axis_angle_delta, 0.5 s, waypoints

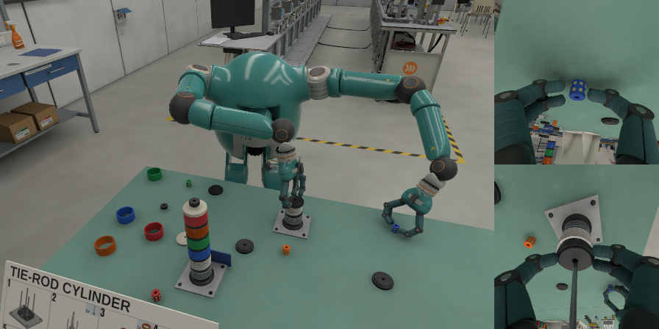R 514 107 97, 16 21 -97, -87 49 -4, 46, tips 0 -34 132, 12 27 129, -12 29 130. L 544 432 12, 18 -47 -86, 86 49 -9, 29, tips 0 23 130, 12 -23 130, -12 -23 130. Base. Camera 1316 -42 746, -84 0 -54, 0 100 1

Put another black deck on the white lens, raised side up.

right position: 0.0 0.0 -0.2; rotation: -0.22 0.97 -0.06 0.2; gripper: 3.1; thumb: 0.0 0.6 -0.2; index: 0.0 -0.5 -0.2; middle: 0.0 -0.6 -0.2
left position: 0.0 0.0 -0.5; rotation: 0.26 -0.24 0.94 0.1; gripper: 2.5; thumb: 0.0 -0.3 0.0; index: 0.0 0.4 0.0; middle: 0.0 0.4 0.0
base: 0.1 0.0 0.0
